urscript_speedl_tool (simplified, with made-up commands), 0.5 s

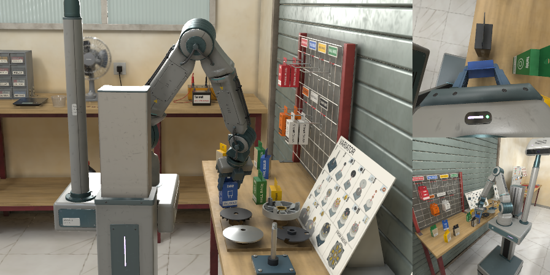R 84 601 1732, -15 86 48, 95 0 31, 53. Base. Camera 674, 0 24 97, 100 -1 0

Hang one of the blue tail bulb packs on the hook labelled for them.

speedl(in_tool([0.075, 0.025, -0.098, -0.08, 0.00, 0.14]), a=5)
rq_move(137)
set_base([0.000, 0.000, 0.000])
